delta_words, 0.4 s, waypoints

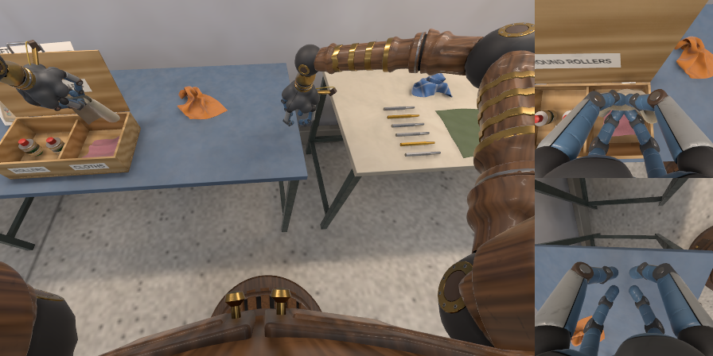R 117 674 692, -1 98 21, -66 15 -73, 35, tips 0 -28 179, 27 0 179, 0 27 179, -27 0 179. L -665 554 659, -3 83 56, 67 -40 62, 6, tips 0 14 177, 10 4 176, -2 -11 177, -12 -1 176. Base. Camera 794, 0 86 52, 100 0 0

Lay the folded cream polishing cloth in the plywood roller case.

R right 0 tipaway 0 open 1t500501500i500500500m500500500r500500500 L left 20 down 51 away 18 tipaway 1 close 6t500485491i476496483m502525483r522501485 B500500500
